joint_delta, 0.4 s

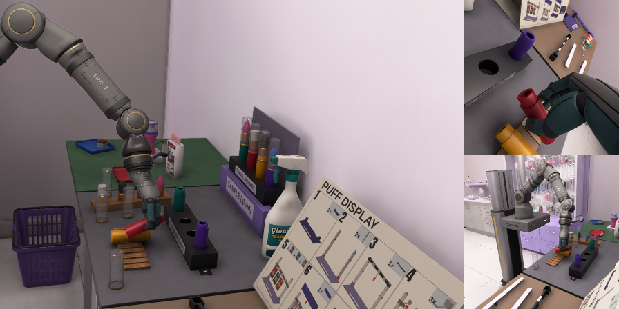R joints -4 45 -26 95 -22 33 89, 507 -211 72, 2 8 -100, 10 -99 -8, 23, tips 13 22 104, 18 58 106, 3 58 105. Torso joints 519. Base. Camera 254 -1316 623, 35 88 -32, 94 -34 9

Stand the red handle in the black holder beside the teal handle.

R518425508614514245518485t501510497i500493499m500497499 B500500500
